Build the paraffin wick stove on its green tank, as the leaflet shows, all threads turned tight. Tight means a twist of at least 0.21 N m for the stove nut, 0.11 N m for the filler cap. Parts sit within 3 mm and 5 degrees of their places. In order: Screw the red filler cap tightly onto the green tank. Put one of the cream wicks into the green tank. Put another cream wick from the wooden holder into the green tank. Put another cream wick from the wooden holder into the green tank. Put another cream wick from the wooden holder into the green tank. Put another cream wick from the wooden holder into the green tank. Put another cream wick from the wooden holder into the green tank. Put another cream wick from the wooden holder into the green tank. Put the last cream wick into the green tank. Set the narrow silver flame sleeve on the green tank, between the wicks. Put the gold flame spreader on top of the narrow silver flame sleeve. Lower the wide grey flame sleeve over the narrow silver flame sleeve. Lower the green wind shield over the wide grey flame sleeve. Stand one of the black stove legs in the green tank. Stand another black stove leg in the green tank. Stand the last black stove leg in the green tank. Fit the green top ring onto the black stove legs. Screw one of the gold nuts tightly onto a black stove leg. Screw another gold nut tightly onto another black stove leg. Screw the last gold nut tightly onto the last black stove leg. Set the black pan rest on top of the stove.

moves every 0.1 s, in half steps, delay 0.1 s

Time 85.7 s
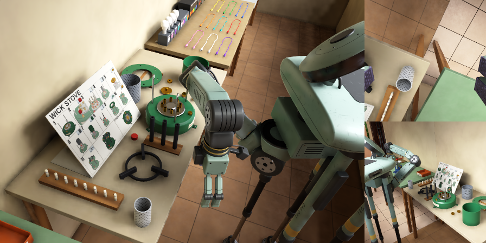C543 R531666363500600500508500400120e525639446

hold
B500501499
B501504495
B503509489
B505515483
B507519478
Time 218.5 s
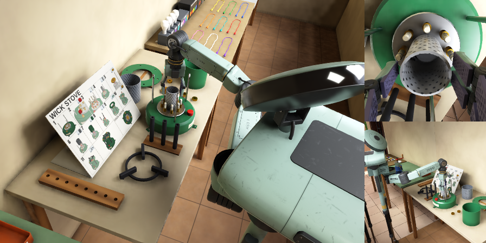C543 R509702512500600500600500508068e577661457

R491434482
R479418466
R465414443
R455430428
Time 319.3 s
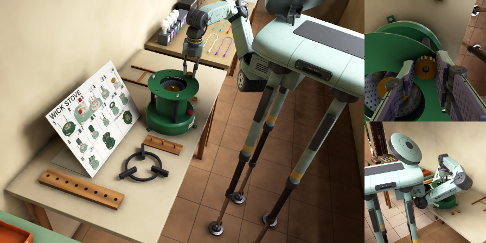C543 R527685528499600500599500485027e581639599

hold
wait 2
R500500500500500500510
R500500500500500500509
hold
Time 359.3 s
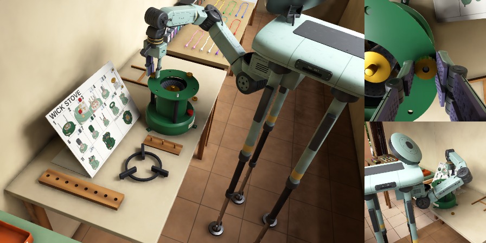C543 R487684520500600500423500564027e546645585

R498504499502620501500e496500498
R498504499500618500500e496502498
R498504499500620500500e496502498
R498504499501622498500e497500496
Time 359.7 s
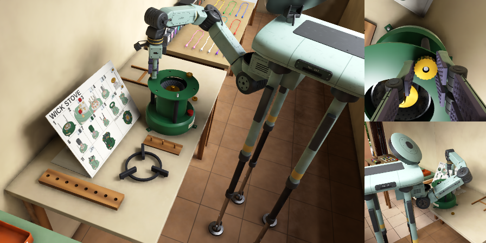C543 R486684520500600500495500600027e546645584

R498504499500622500500e494504499
R500504500502620501500e498502499
R500504500502618501500e496502498
R499504502501618498500e500494496
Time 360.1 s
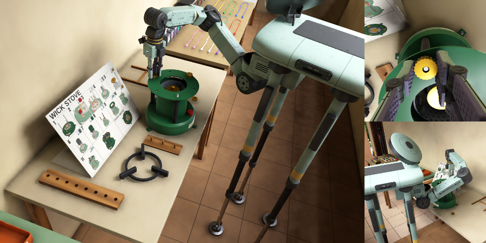C543 R486685520500600500572500570027e546645584

R499504502500620500500e500498500
R499504502500614500500
R500504500500592500500
R500504500500564500500e512480494
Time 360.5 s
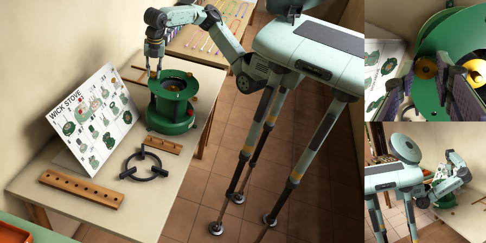C543 R486685520500600500600500495027e546643584

R500504500501532498500
hold
R500502500500502500500
hold
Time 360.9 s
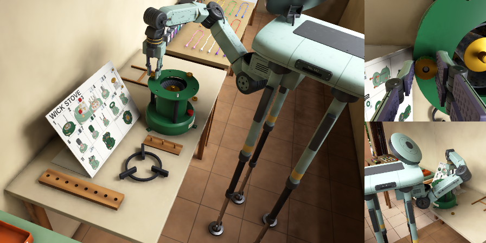C543 R486685520501600500594499466027e548641583

R500500500
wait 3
R500500500500500500510
R500500500500500500509
hold
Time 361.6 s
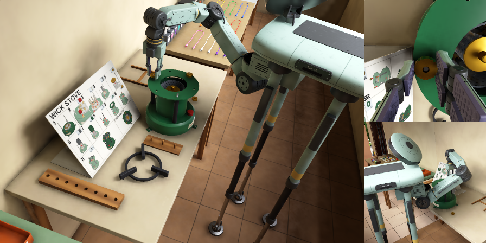C543 R486685520501600500594500466032e548640583

hold
R500500500500496500500
R500502500500462500500
R500502500500418500500
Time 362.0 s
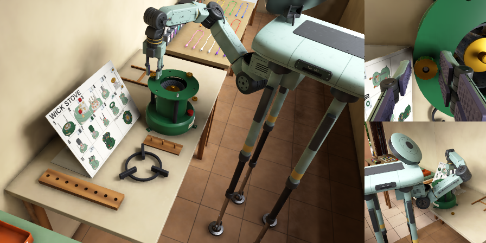C543 R486685520501600500595500469036e548641583

R500502500500390500500
R500500500500384500500e472550509
R500500500500382500500
R500500500498382499500
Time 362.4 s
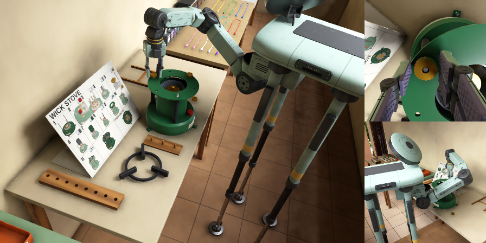C543 R486685520500600500590500543036e544648585

R501500498500382500500e491516500
R501500498500380500500e495506497
R502498501500382500500e503496499
R500498500500382500500e502498501
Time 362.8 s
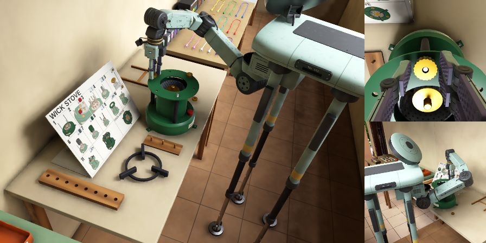C543 R486685520500600500528500596036e541653585

R499500502500382500500e503494499
R500500500500380500500e498500499
R500500500500382500500e500502500
R500500500500382500500e497506501
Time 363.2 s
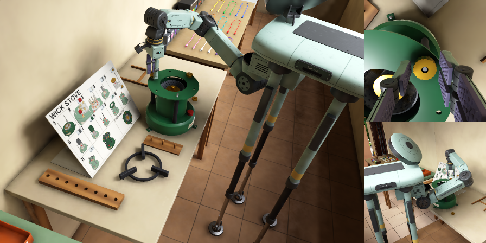C543 R486684520500600500447500585036e541653585

R500500500501382498500e498502499
R500500500501380498500e503492499
R500500500500380500500e502498501
R500500500498382499500e504498502
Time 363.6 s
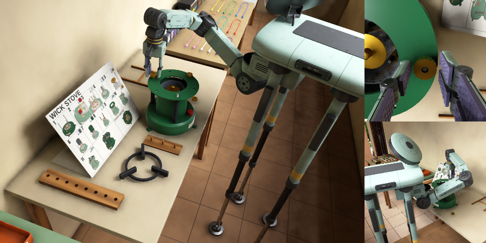C543 R486684520500600501402500517036e541653585

R500500500498382499500e497506501
R500500500500378500500e500498500
R500500500500380500500e498502499
R500500500500380500500e504494500
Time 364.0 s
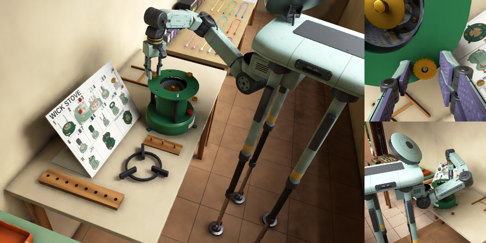C543 R486684520500600500421500439036e541653585

R500500500500380500500e498504499
R500500500500380500500e502496501
R500502500500380500500e496506500
R499500502500380500500e500498500
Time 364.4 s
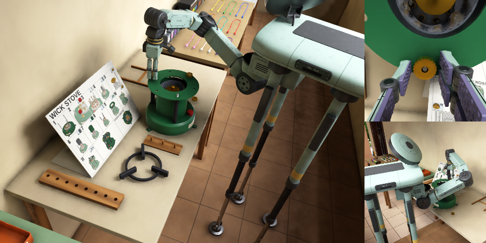C543 R486684520500600500493500400036e541653585

R500500500500398500500e498504499
R500500500501422498464
R500500500500454500500
R500500500500482500500
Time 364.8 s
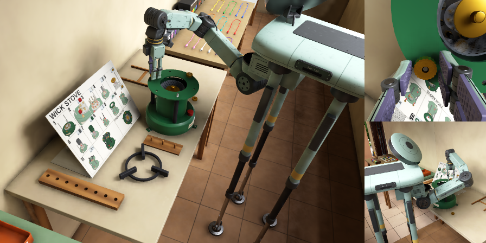C543 R486685520501600501555500416032e540654585

hold
hold
hold
R500500500500504500500
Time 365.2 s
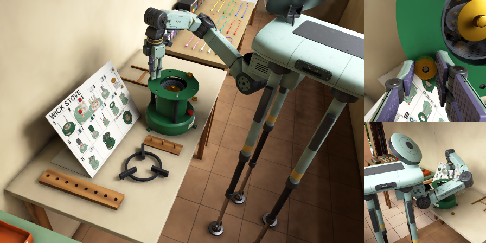C543 R486685520500600500558500418027e540655585

R500500500500538500500
R502500501500582500500
R502500501500612500500
R502500501500620500500e529450496
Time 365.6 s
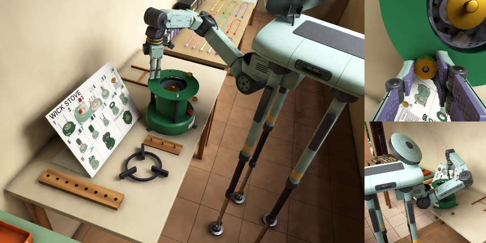C543 R486685520500600500524500403027e541653585

R500500500500618500500
R500500500500620500500e513476495
R500500500500620500500e503494499
R500500500500620500500e498500499
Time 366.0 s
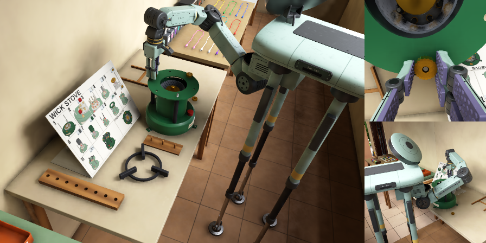C543 R486685520500600500444500417027e546645584

R501500498502620501500e497502501
R500500500502622501500e501498498
R500500500500622500500e498502499
R500500500500622500500e500502500
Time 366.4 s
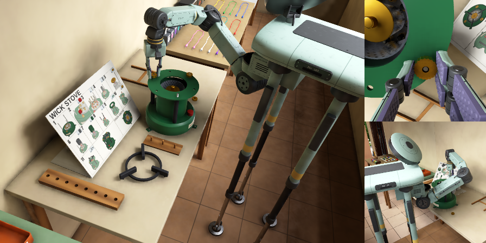C543 R486685520500600500401500487027e546645584

R500500500500618500500e498500499
R500500500500620500500e503494499
R500500500502618501500e503494499
R500500500502618501500e498500499
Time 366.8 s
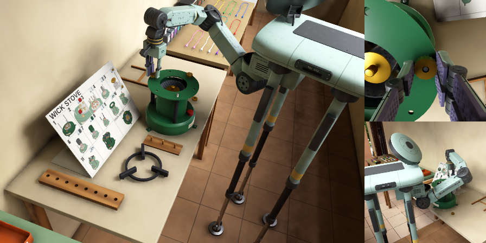C543 R487685520501600500424500565027e546645584

R500500500502620501500e501498498
R500500500502622501500e498500499
R500500500502618501500e500500500
R500500500502618501500e501498498
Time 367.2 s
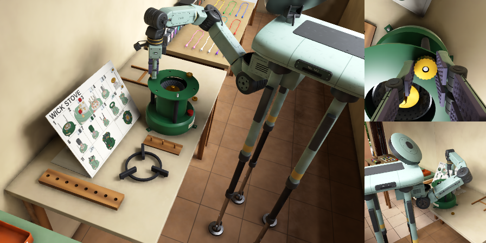C543 R486685520500600500498500600027e546645584

R499500502500620500500e498502499
R499500502500620500500e501496498
R499500502500618500500e498500499
R499500502502620501500e498500499
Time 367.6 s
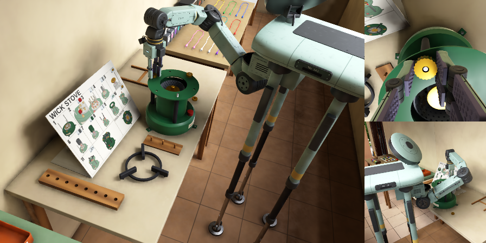C543 R486685520500600500573500569027e546645584

R499500502503618499500e498500499
R499500502500620500500
R502500501500610500500e511484496
R502500501500594500500e504494497
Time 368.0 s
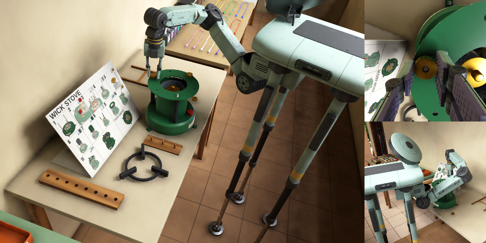C543 R486685520500600500599500484027e547642584

R502500501501560498500
R502500501500526500500
hold
hold
